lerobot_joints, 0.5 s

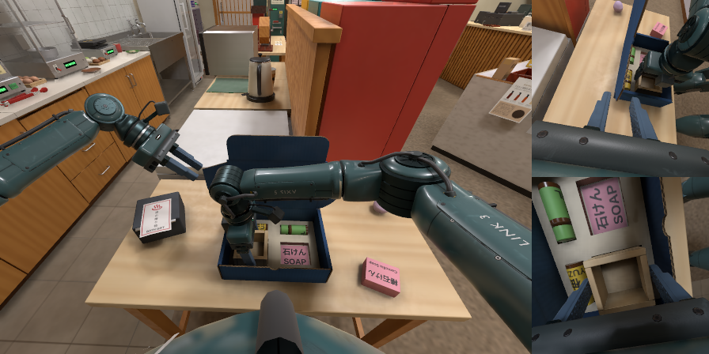R joints 80 -1 -99 84 -99 90 -4, 392 50 57, -1 -18 -98, -100 0 1, 86. L joints 64 54 -57 89 115 -79 -61, 498 197 210, 0 -72 -70, -100 0 0, 30. Torso joints 402. Base. Camera 113 4 535, 75 3 -66, 4 -100 0
{"right_j1.pos": 79.9, "right_j2.pos": -0.7, "right_j3.pos": -99.2, "right_j4.pos": 83.6, "right_j5.pos": -99.1, "right_j6.pos": 90.4, "right_j7.pos": -4.2, "right_grip.pos": 78, "left_j1.pos": 64.5, "left_j2.pos": 54.3, "left_j3.pos": -56.6, "left_j4.pos": 88.8, "left_j5.pos": 114.7, "left_j6.pos": -78.6, "left_j7.pos": -61.0, "left_grip.pos": 27, "t1.pos": 401.5, "forward.pos": 0.0, "left.pos": 0.0, "turn_left.pos": 0.0}

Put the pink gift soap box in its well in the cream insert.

{"right_j1.pos": 82.2, "right_j2.pos": 0.2, "right_j3.pos": -97.2, "right_j4.pos": 85.7, "right_j5.pos": -97.0, "right_j6.pos": 92.7, "right_j7.pos": -3.1, "right_grip.pos": 77, "left_j1.pos": 64.5, "left_j2.pos": 54.3, "left_j3.pos": -56.6, "left_j4.pos": 88.8, "left_j5.pos": 114.7, "left_j6.pos": -78.6, "left_j7.pos": -61.0, "left_grip.pos": 27, "t1.pos": 401.6, "forward.pos": 0.0, "left.pos": 0.0, "turn_left.pos": 0.0}
